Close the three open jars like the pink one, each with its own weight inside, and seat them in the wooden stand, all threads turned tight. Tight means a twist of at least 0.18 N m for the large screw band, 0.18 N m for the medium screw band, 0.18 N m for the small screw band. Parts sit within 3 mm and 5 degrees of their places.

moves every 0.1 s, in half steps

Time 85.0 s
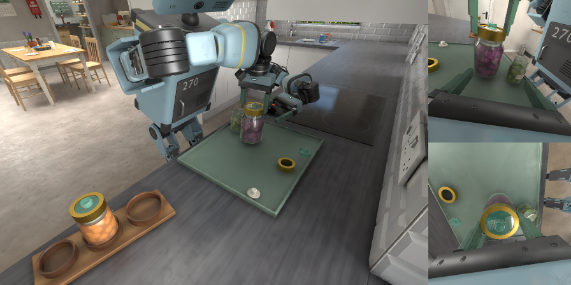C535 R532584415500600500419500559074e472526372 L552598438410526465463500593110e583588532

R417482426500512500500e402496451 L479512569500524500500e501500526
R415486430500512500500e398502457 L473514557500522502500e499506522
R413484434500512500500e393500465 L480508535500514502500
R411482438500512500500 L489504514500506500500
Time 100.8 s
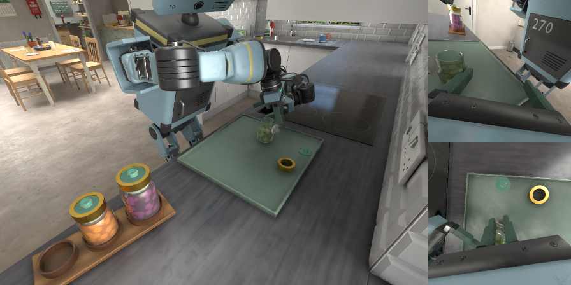C535 R561595409536592487466500406017e478534373 L547600448406526477476500597110e583588537

R573540439491490474500
R562550449493492476500
R546544462495494482500
R531530473497496486500
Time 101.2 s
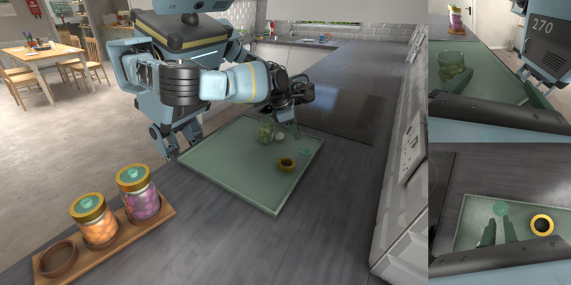C535 R573603399550585485471500404017e478543372 L547600448406526477476500597110e583588537

R517516487
hold
R500502502
R500502502498500500500
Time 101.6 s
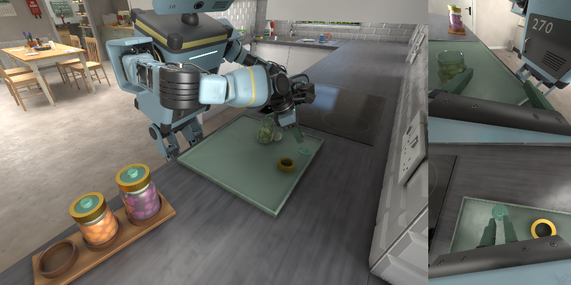C535 R574605398552584485472500404017e478545372 L547600448406526477476500597110e583588537

hold
hold
R512514497500500500525e508502506
R524528493e517510513
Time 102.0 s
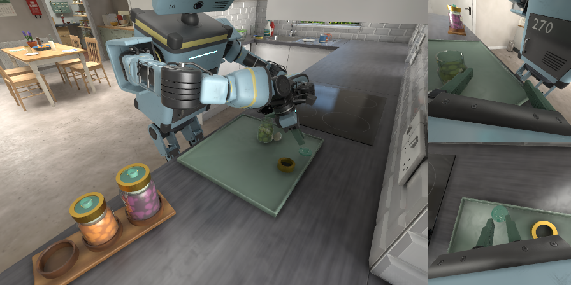C535 R576607397552584484472500404032e479545372 L547600448406526477476500597110e583588537

R530532493
R528532491
R524524493
R516520495
